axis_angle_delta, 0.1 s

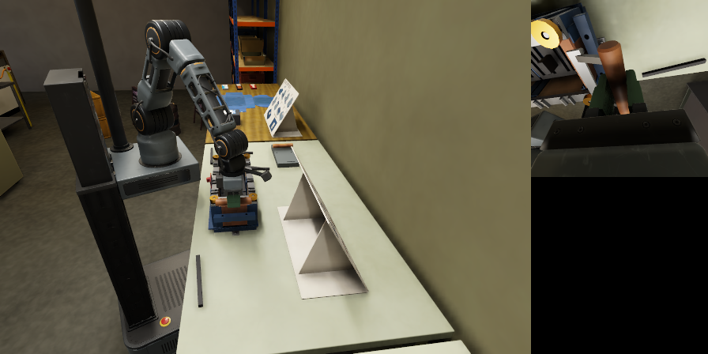R 195 -389 174, 0 0 -100, -38 -92 0, 21. Base. Camera -77 -1053 682, 43 74 -51, 87 -49 2

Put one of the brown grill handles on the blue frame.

position: -0.1 -0.1 -2.4; rotation: -0.97 0.17 0.20 0.2; gripper: 0.0
base: 0.0 0.0 0.0
